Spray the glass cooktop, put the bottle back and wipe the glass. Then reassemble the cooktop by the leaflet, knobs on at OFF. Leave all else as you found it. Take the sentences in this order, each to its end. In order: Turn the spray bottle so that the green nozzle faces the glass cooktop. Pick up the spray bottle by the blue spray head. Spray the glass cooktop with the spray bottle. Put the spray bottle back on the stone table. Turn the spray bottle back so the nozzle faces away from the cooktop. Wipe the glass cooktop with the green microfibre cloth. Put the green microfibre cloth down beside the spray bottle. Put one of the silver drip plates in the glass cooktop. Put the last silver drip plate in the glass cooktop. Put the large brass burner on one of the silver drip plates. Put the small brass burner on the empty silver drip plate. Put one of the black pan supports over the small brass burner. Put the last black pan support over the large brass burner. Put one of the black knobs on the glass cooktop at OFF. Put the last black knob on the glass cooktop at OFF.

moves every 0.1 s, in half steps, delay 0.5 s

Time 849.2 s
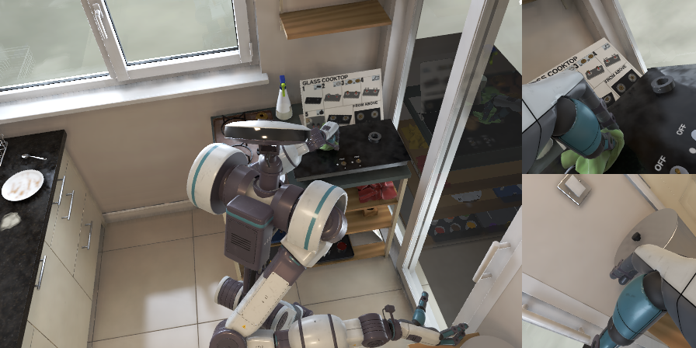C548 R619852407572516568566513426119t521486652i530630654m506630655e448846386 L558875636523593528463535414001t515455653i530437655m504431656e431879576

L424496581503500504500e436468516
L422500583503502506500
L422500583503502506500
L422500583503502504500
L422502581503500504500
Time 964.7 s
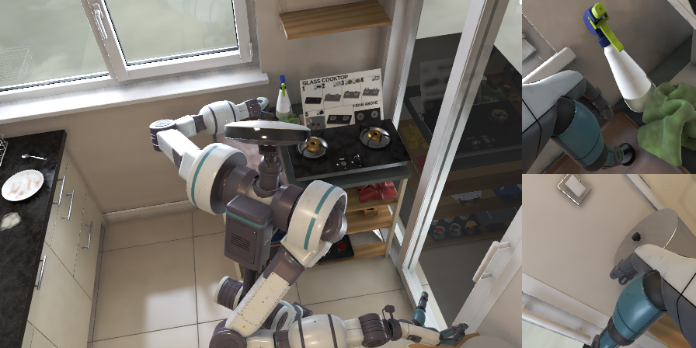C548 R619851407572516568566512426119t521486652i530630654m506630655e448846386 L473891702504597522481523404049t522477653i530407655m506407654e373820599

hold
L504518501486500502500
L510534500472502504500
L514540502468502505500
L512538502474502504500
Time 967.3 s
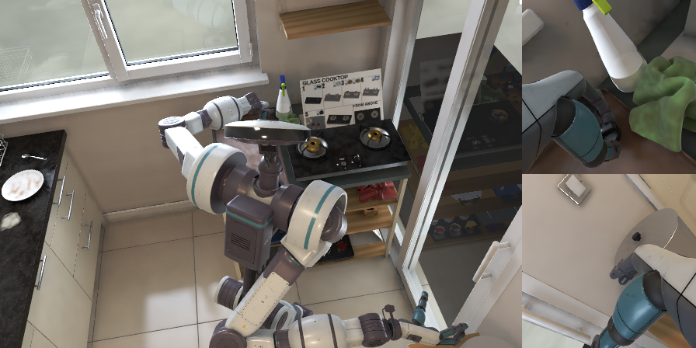C548 R619851407572516568566512426119t521486652i530630654m506630655e448846386 L474898703500600501479500402031t521467653i530416654m505415654e381820604

L552438455500520500500
L564420445500526500500t502486497
L562426446498526500500t502483496i500511498m501506499e497472509
L562430446498526500500t502481495i500513497m501506498e502474510
L564434445498526498500t502480494i500513496m501507498e506480509
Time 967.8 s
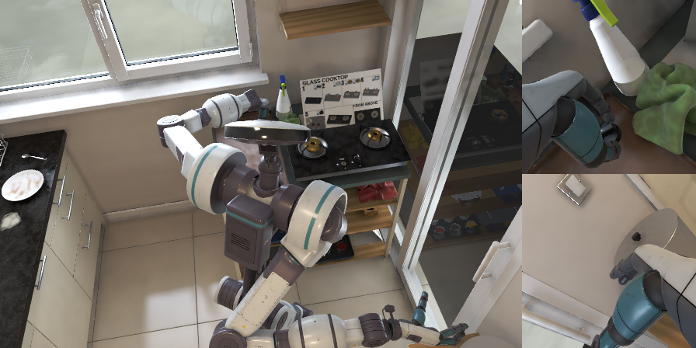C548 R619851407572517568566512426119t521486652i530630654m506630655e448846386 L476895701500600500476500403031t521468653i530416654m505415654e380819604

L568442441498526498500t502478494i499515496m500509498e512486510
L571454438498526500500e518492511
L577468435498526500500e527498514
L579478433498526500500t502481495i500513496m501508497
L580490429498526500500t502483496i500511497m501507498
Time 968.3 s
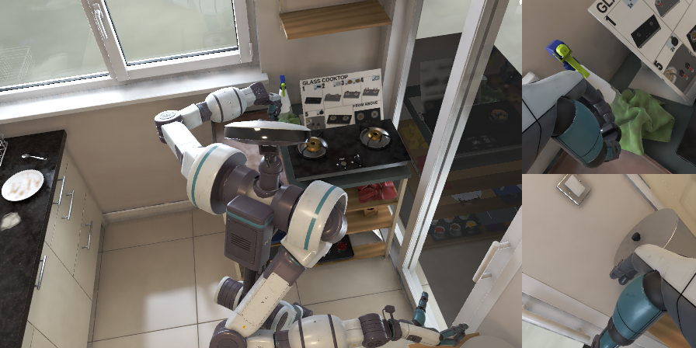C548 R619852407572516568566513426119t521486652i530630654m506630655e448846386 L491877688500600501457500410031t521467653i530416654m506415654e380814606

L582496428500526498500t502485497i500510498m501506498
L584498428500526498500m500506498e543512516
L584500428498526500500e547510517
L584498428498526500500e551512516
L584500426498526500500e555514516
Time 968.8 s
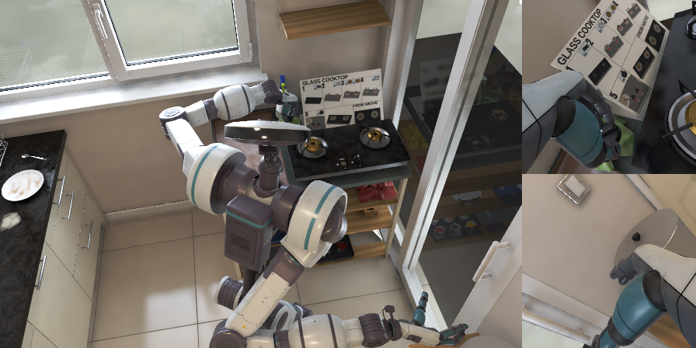C548 R619852407572517568566513426119t521486652i530630654m506630655e448846386 L510868671499600500437500422031t521468653i530417654m506416654e385812609

L584500428500524498500e557514515
L584500428500524498500e561514515
L584500426500526500500e565514512
L584500428500526500500e569512511
L580504431500526500500e568512509
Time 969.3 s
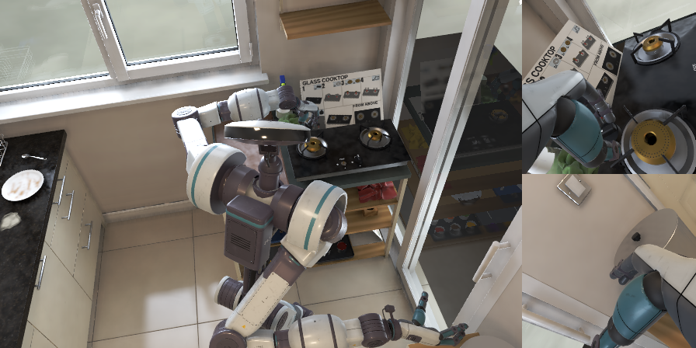C548 R619852407572517568566513426119t521486652i530630654m506630655e448846386 L532867652500600500421500439031t521468653i530417655m506416654e397816613

L575514434498526500500e566516506
L564528443498526498500e557520501
L553546453500526498500e546524497
L542564461500526498500t502483496i499511497e539530492
L535566468500524498500e533530491
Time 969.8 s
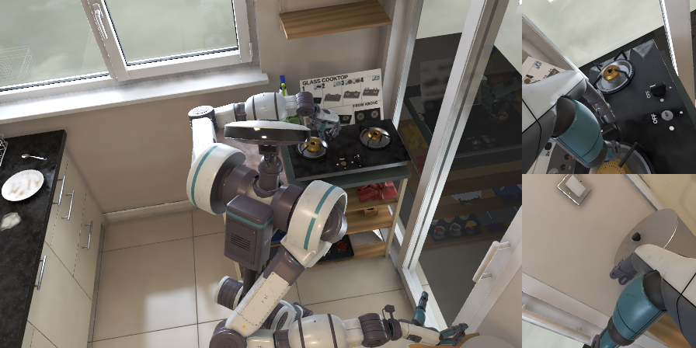C548 R619852407572517568566512426119t521486652i530630654m506630655e448846386 L554867633500600501409500459031t521468653i530417655m506416654e414819616

L520546483t502480495i499512496m501507497
L507518493500504500500t502478494i500513496m501508497
Lt502477494i500514496
Lt502483496i500510498m500506498
Lt502484496i499509498
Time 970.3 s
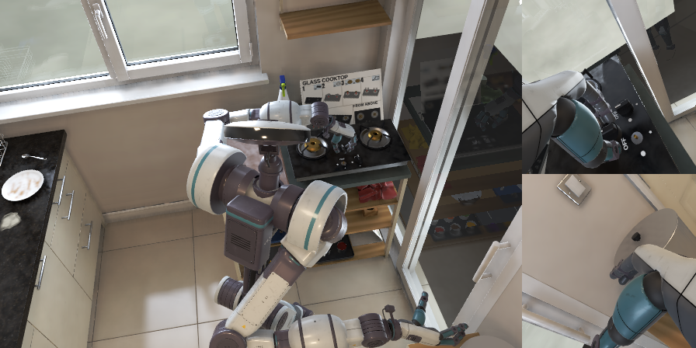C548 R619851407572516568566513426119t521486652i530630654m506630655e448846386 L569878620500600500402500482031t521468653i530417654m506416654e428825617

hold
L496504490
L492514473500502498500
L489518469
L493516481
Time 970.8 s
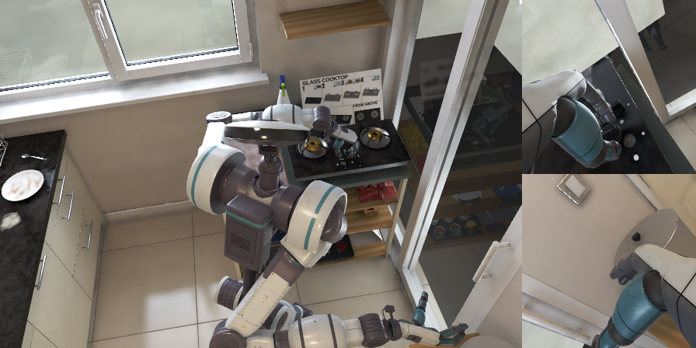C548 R619852407572516568566513426119t521486652i530630654m506630655e448846386 L571882619500600500401500486031t521468653i530417654m506416654e431827616

L499514494
L502522498
L502518500
L500512500t502482496i500510498
Lt502480495i500511497
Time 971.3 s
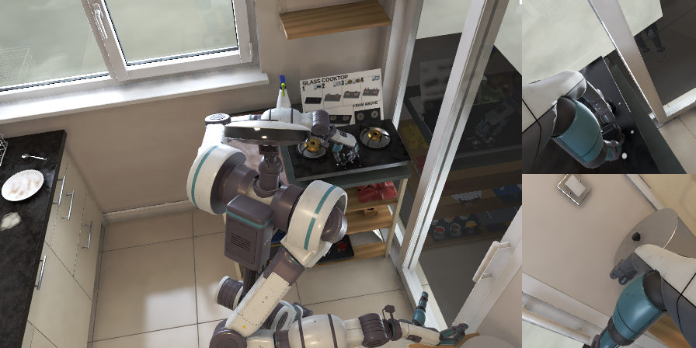C548 R619852407572516568566513426119t521486652i530630654m506630655e448846386 L569885614501600500401501486031t521468653i530417654m506416654e429829615

Lt502477494i500513496m500507498
Lt503476494
L502498502500500500500t502483496i499509497m500505498
Lt502479495i499510497m501506498
L502502500t502477494i499512497
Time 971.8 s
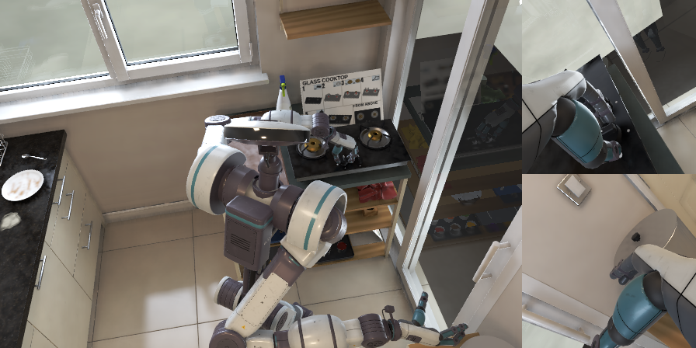C548 R619852406572516568566513426119t521486652i530630654m506630655e448846386 L569887614501600500401501486031t521468653i530417654m506417654e429831614

L502508502t503476494i499513497m501507498
L500514502
L500516502
hold
hold
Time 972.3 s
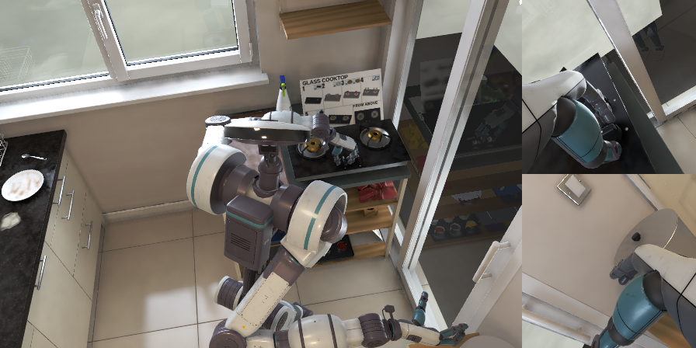C548 R619851407572516568566513426119t521486652i530630654m506630655e448846386 L569889614500600500401500486031t521469653i530418654m506417654e429831614

hold
L502504502
L500496502
L502496502
hold
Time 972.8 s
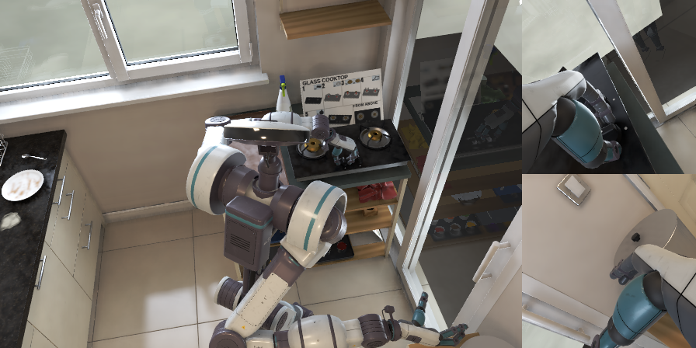C548 R619852406572516568566513426119t521486652i530630654m506630655e448846386 L569890614501600500401501487031t521469653i530418654m506417654e429832614

hold
L502496502
L502494502
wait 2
L502498502
L502502502t501482495i500510497m500505498
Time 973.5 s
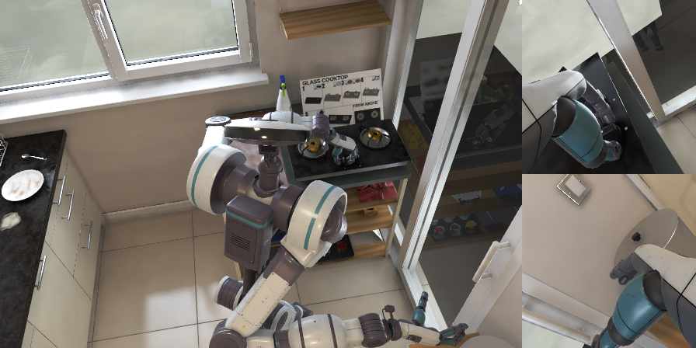C548 R619851407572516568566513426119t521486652i530630654m506630655e448846386 L569889614500600500401500487031t521469653i530418654m506417654e429832614

L502504502t500494499i500503499m500502499
Lt500501500i500499500m500499500
hold
Li500499500m500499500
L500502500t500499500i500499500m500498500
Lt500502500i500496500m500496500
Lt500506499i500493500m500493500
hold
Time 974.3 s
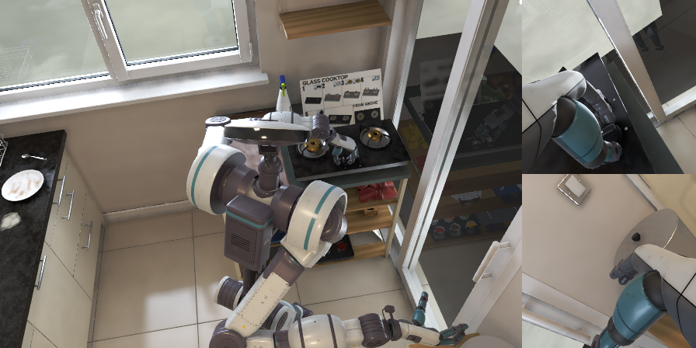C548 R619852407572516568566513426119t521486652i530630654m506630655e448846386 L569889614500600500401500487034t521471654i530417654m506417654e429832614

Lt500503499
Lt500499500
Lm500499501
hold
Lm500499501
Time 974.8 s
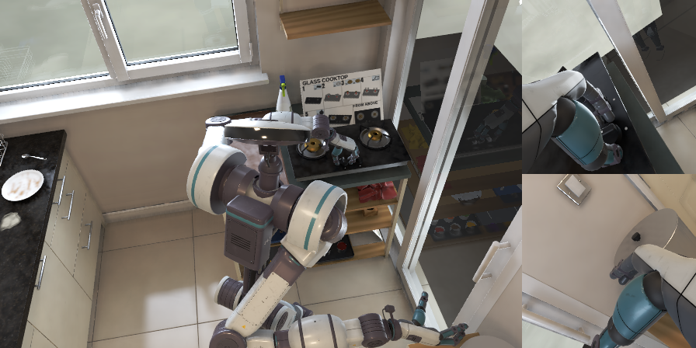C548 R619852407572516568566513426119t521486652i530630654m506630655e448846386 L569890614500600500401500486046t521476653i530410654m506410654e429832614

hold
L498494500
L494458501e494474511
L484420501502498500500e484458517
L454412501504494499500e451458512
L419434501506490497500e417468501
L399448502506488497500
L393456501506486497500
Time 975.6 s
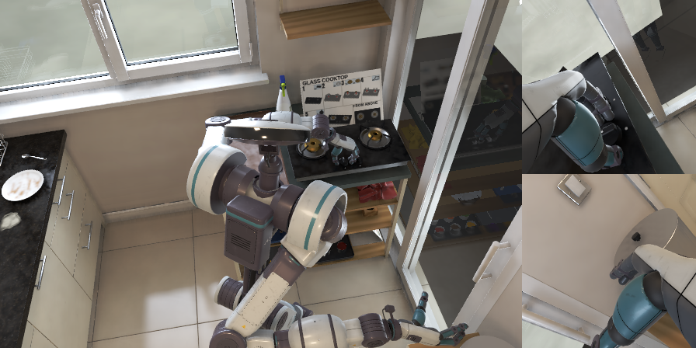C548 R619852407572517568566513426119t521486652i530630654m506630655e448846386 L569889614500600500401500486046t521475653i530409654m506409655e429832614

L391470501506486497500
L389480501508488497500
L387490500508488497500e381468462
L385496500506486497500e382464456
L383500502506486497500e382462448
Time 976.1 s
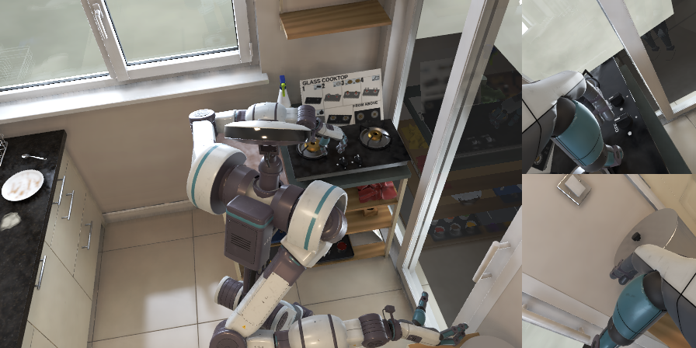C548 R619851407572516568567512426119t521486652i530630654m506630655e448846386 L549869614503600505403504478046t521475653i530409654m506408655e407822614

L383502502506488497500e383460441
L385500502508488497500e386450435
L385502500508488497500e391442428
L385500500508486497500e397432423
L385502500506486497500
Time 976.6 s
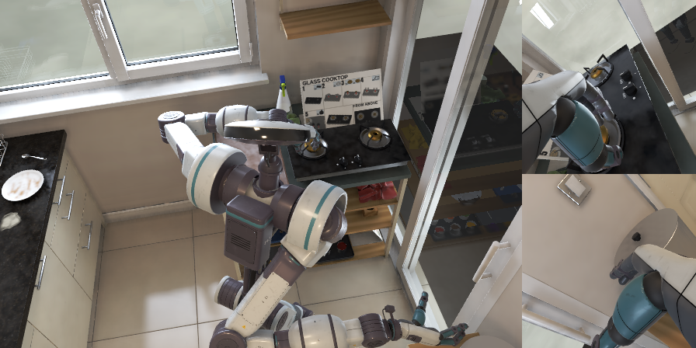C548 R619852407572516568567513426119t521486652i530630654m506630655e448846386 L519866615506599513406510466046t521475653i530409654m506408655e376814603

L387500502506488497500
L393492501506488497500
L423462500508486497500
L458436501508488497500
L486450500504492497500
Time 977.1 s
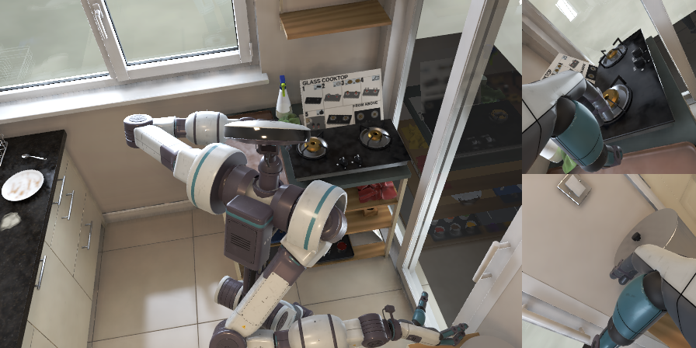C548 R619852407572516568567513426119t521486652i530630654m506630655e448846386 L492866615508598520411515457046t521475653i530409654m506408655e353802588

L498480500
hold
hold
hold
L500500500
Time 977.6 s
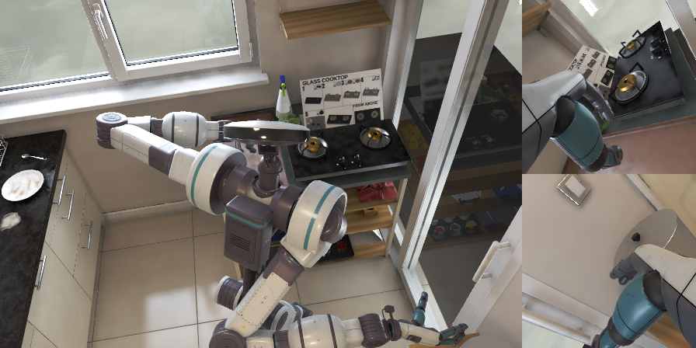C548 R619851407572516568566513426119t521486652i530630654m506630655e448846386 L472857615509596527417522449046t521475653i530409654m506408655e336782569

hold
L500500500
hold
hold
hold
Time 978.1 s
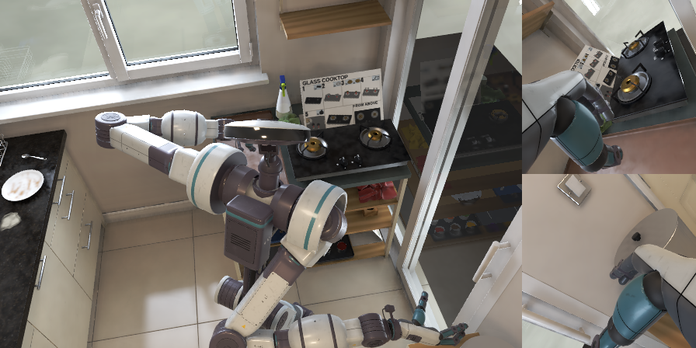C548 R619852407572516568566512426119t521486652i530630654m506630655e448846386 L472856615509596526417522448046t521475653i530409654m506408655e335781568

hold
hold
hold
hold
hold
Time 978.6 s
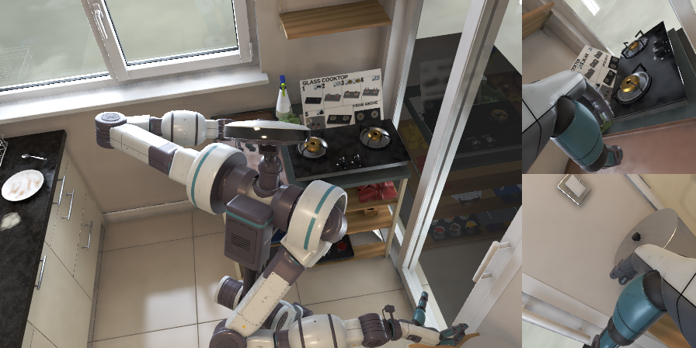C548 R619852407572516568566512426119t521486652i530630654m506630655e448846386 L472856615509596526417522448046t521475653i530409654m506408655e335781568

hold
hold
hold
hold
hold
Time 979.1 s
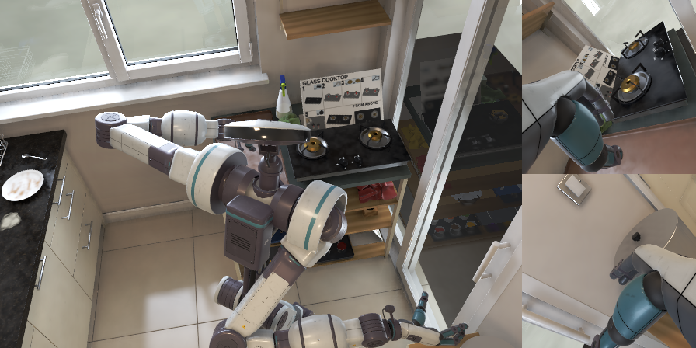C548 R619852407572516568566513426119t521486652i530630654m506630655e448846386 L472856615509596526417522448046t521475653i530409654m506408655e335781568

done
